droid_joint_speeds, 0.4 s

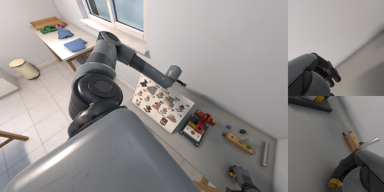R joints 5 66 -58 98 -10 -25 58, 461 -323 802, 12 -24 -96, 90 44 0, 10, tips 17 36 122, 25 62 124, 6 62 124, -14 43 56. L joints 58 75 -89 111 32 -64 91, 576 321 975, -7 18 -98, -94 -34 1, 35, tips 16 -21 124, 26 -72 125, 6 -73 125, -13 -40 67. Torso joints 790. Base. Head 50 55. Camera 96 55 1534, 37 44 -82, 77 -64 0

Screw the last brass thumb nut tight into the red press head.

[-0.01, -0.04, 0.01, -0.05, -0.02, 0.02, 0.00, 1.00, 0.000, 0.000, 0.000, 0.000, 0.000, 0.000, 0.000, 0.000, 0.000, 0.000, 0.000, 0.000, 0.00, 0.00, 0.00, 0.00, 0.00, 0.00, 0.00, 0.64, 0.000, 0.000, 0.000, 0.000, 0.000, 0.000, 0.000, 0.000, 0.000, 0.000, 0.000, 0.000, 0.000, 0.000, 0.000, 0.000, 0.00, 0.00]
